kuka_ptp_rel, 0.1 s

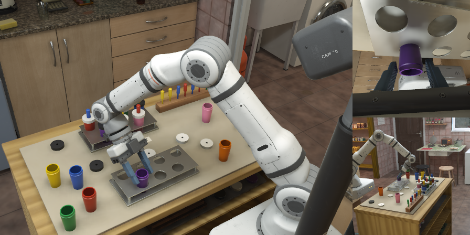R joints -33 40 96 9 83 10, 408 264 983, -59 -20 -78, 31 -95 0, 50. Torso joints 539. Base. Camera -305 631 1815, 66 -44 -61, -53 -85 5

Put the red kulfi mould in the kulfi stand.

PTP_REL {A1 -0.07, A2 -0.79, A3 -0.17, A4 0.03, A5 0.97, A6 0.21}
